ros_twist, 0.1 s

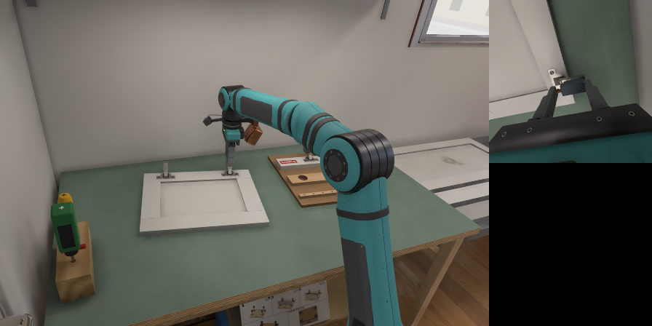R 864 33 896, 0 0 -100, 96 -27 0, 52. Base. Camera -115 524 1512, 75 -43 -50, -45 -89 8

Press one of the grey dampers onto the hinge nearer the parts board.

twist: {linear: {x: 0.000, y: 0.000, z: 0.000}, angular: {x: 0.00, y: 0.00, z: 0.00}}
gripper: {position: 0.042}
cmd_vel: {linear: {x: 0.000, y: 0.000}, angular: {z: 0.00}}
